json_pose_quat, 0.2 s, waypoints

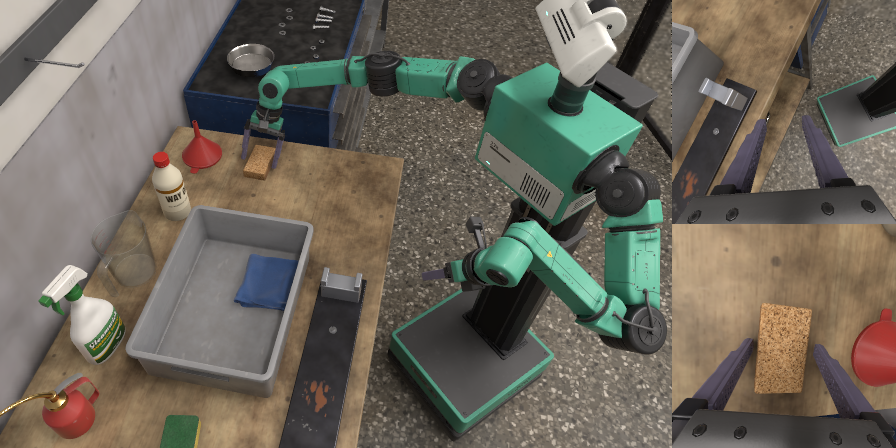R 467 -583 27, 30 3 -95, 68 -71 19, 79. L 378 55 162, 1 -56 -83, -95 25 -18, 46. Camera 933 463 1116, -37 -52 -77, -83 56 2
{"right": {"position": [0.467, -0.583, 0.027], "rotation": [0.042, 0.913, 0.379, 0.148], "gripper": 0.079}, "left": {"position": [0.378, 0.055, 0.162], "rotation": [0.170, 0.562, -0.773, 0.239], "gripper": 0.046}}

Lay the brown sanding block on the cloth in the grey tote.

{"right": {"position": [0.467, -0.583, 0.026], "rotation": [0.044, 0.912, 0.379, 0.150], "gripper": 0.054}, "left": {"position": [0.378, 0.054, 0.162]}}
